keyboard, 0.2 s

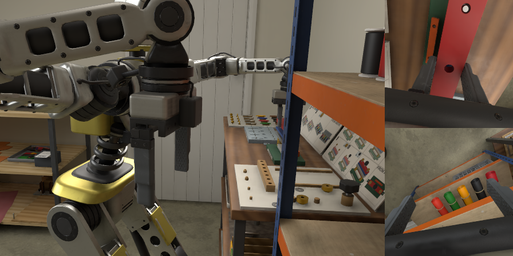R -33 178 432, 0 100 0, 33 0 94, 110. L 347 273 1186, 0 100 0, -100 0 8, 38. Base. Camera 399, 0 24 97, 100 -2 0

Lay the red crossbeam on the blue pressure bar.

L> f8 x10
